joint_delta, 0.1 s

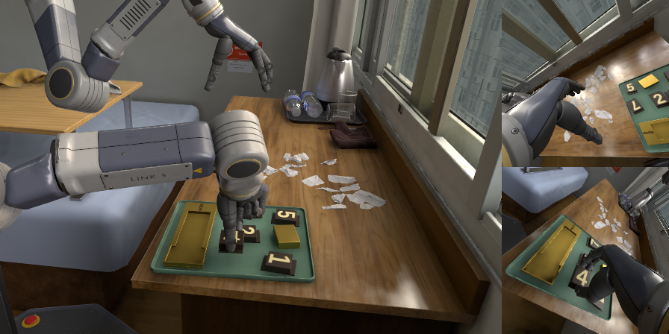R joints 62 38 -68 79 70 -83 -74, 459 -230 51, 1 0 -100, 23 97 0, 38, tips 15 18 124, 24 71 126, 7 71 125, -10 41 58, -21 41 53. L joints -58 44 33 100 -38 -98 6, 494 2 252, 0 0 -100, -100 0 0, 96, tips 15 12 123, 21 -106 124, 4 -106 125, -13 -107 122, -28 -104 102. Torso joints 593. Camera 378 -798 439, 17 89 -41, 99 -17 5

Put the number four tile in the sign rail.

R577434485587428523584485t501514498i499492498m499494498r500501499l500501498 L500500500501500500500500
